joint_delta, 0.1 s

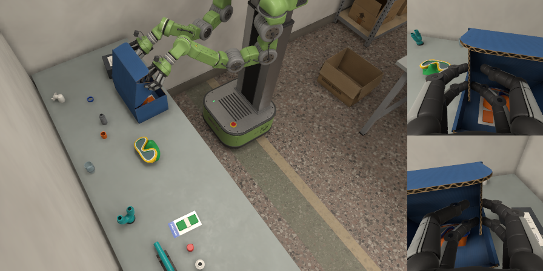R joints -15 -3 70 62 3 -83 134, 706 -111 214, 88 -10 -46, -13 -99 -4, 18, tips 18 -16 144, 18 17 146, -18 18 143, -18 2 143. L joints -18 -5 76 57 -1 -81 137, 704 97 216, 88 12 -45, 15 -99 4, 18, tips 18 16 144, 18 -17 146, -18 -18 144, -18 -2 143. Torso joints 536. Base. Camera 1032 1111 1378, -29 -45 -84, -85 53 1

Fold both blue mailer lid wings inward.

R489407449595394662494485t500500500i500484494m500497499r500509495 L485403453597384651508485t500500500i500516494m500503499r500491495 B500500500
